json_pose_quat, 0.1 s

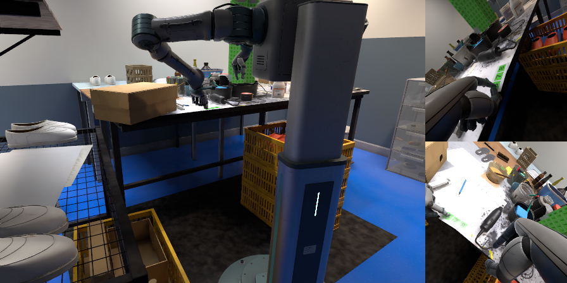R 547 20 961, -24 -9 -97, 90 34 -25, 11, tips 15 27 122, 15 68 123, 6 36 87, -8 32 78, -18 32 70. L 481 234 799, 8 -3 -100, -92 38 -9, 0, tips 33 -78 95, 29 -111 115, 5 -29 74, -8 -26 68, -19 -28 64. Camera -800 504 1083, 92 -23 -32, -24 -97 1
{"right": {"position": [0.547, 0.020, 0.961], "rotation": [0.073, -0.563, -0.817, 0.104], "gripper": 0.011, "thumb": [0.015, 0.027, 0.122], "index": [0.015, 0.068, 0.123], "middle": [0.006, 0.036, 0.087], "ring": [-0.008, 0.032, 0.078], "little": [-0.018, 0.032, 0.070]}, "left": {"position": [0.481, 0.234, 0.799], "rotation": [0.028, -0.557, 0.829, -0.034], "gripper": 0.000, "thumb": [0.033, -0.078, 0.095], "index": [0.029, -0.111, 0.115], "middle": [0.005, -0.029, 0.074], "ring": [-0.008, -0.026, 0.068], "little": [-0.019, -0.028, 0.064]}}

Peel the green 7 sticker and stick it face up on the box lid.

{"right": {"gripper": 0.010, "middle": [0.006, 0.037, 0.088], "ring": [-0.009, 0.031, 0.077], "little": [-0.018, 0.032, 0.071]}, "left": {"position": [0.478, 0.233, 0.794], "rotation": [0.027, -0.557, 0.830, -0.030], "index": [0.029, -0.108, 0.117], "ring": [-0.008, -0.026, 0.069], "little": [-0.018, -0.029, 0.064]}}
